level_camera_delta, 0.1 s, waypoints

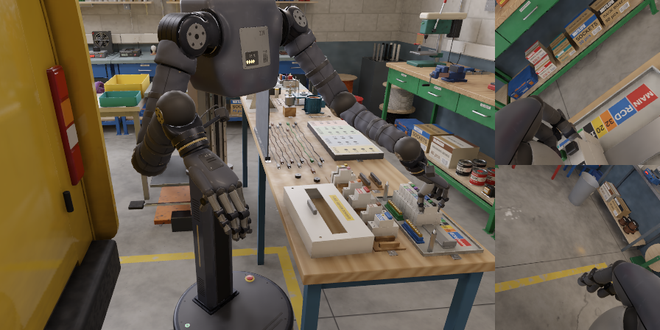R -47 381 599, 0 100 0, 73 0 -68, 96, tips 15 -12 123, 21 106 124, 4 106 125, -13 107 122, -28 104 102. L 574 594 988, 0 100 0, -100 0 -9, 25, tips 15 -18 124, 15 -71 125, 6 -45 63, -10 -43 56, -22 -42 51. Base. Camera 664, 0 41 91, 100 0 0

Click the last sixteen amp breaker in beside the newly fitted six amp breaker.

R501500501t500500500 L498511502501498500486t502483497i502517496m500500500r500500500l501501501 B500500500
